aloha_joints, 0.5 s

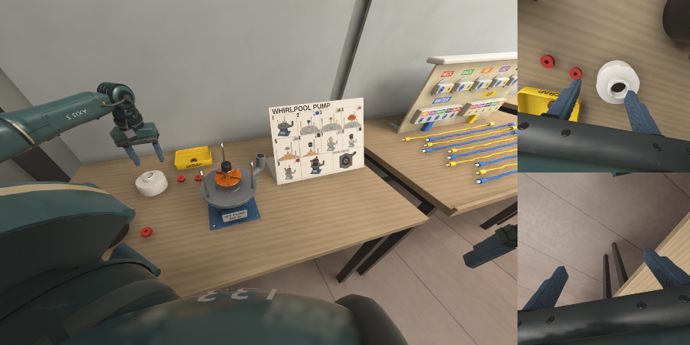R joints -27 132 25 119 -60 65 -138, 383 -279 206, 0 0 -100, 0 100 0, 110. L joints 81 95 -79 88 -89 92 -141, 338 594 151, -1 0 -100, -72 70 1, 64. Torso joints 331. Base. Head 29 41. Camera 103 40 507, 66 36 -66, 48 -88 0
[1.407, 1.652, -1.382, 1.535, -1.558, 1.607, -2.458, 0.58, -0.479, 2.312, 0.437, 2.081, -1.047, 1.142, -2.407, 1.00, 0.331, 0.000, 0.000, 0.000, 0.498, 0.720]

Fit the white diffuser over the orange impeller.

[1.317, 1.639, -1.452, 1.357, -1.534, 1.444, -2.232, 0.58, -0.479, 2.313, 0.437, 2.081, -1.047, 1.142, -2.407, 1.00, 0.331, 0.000, 0.000, 0.000, 0.498, 0.720]
